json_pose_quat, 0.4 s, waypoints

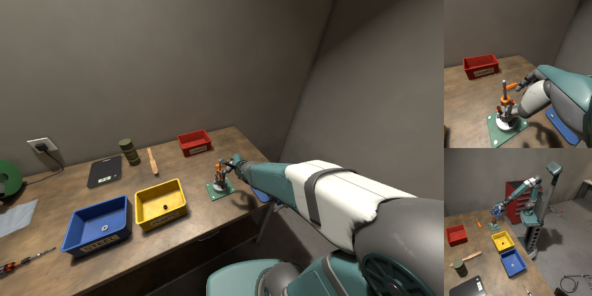R 489 100 1092, 32 52 -79, 87 -50 2, 26, tips 15 19 124, 15 75 126, 6 44 74. Base. Camera 25 164 1597, 77 -8 -64, -10 -99 0
{"arm": {"position": [0.489, 0.100, 1.092], "rotation": [0.153, -0.817, -0.478, -0.283], "gripper": 0.026, "thumb": [0.015, 0.019, 0.124], "index": [0.015, 0.075, 0.126], "middle": [0.006, 0.044, 0.074]}, "base": [0.000, 0.000, 0.000]}

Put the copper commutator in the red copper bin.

{"arm": {"position": [0.508, 0.113, 1.059], "rotation": [0.151, -0.811, -0.487, -0.287], "gripper": 0.017, "thumb": [0.015, 0.027, 0.123], "index": [0.016, 0.066, 0.125]}}
